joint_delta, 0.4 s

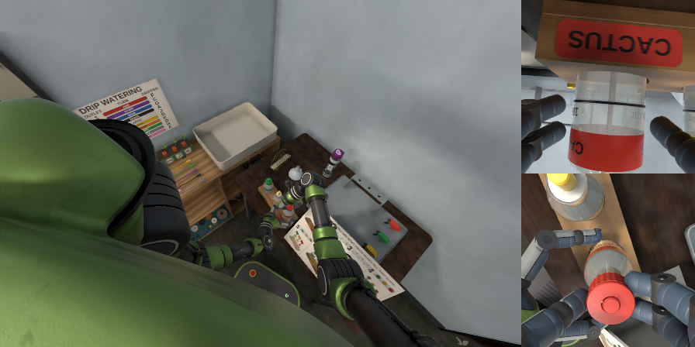R joints -32 19 65 37 -95 73, 463 87 158, 4 -1 -100, 74 -67 4, 26, tips 0 -21 145, 12 21 146, -12 22 146. L joints -33 -12 61 -103 -47 22, 457 87 74, 81 -41 -42, 46 89 0, 66, tips 0 42 146, 12 -41 147, -12 -41 146. Torso joints 803. Base. Camera 92 35 1043, 45 26 -86, 50 -87 0

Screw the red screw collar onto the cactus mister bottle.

R501503486499508492485t500524490i500479492m500478491 Lt500501500i500500500m500499500 B500500500
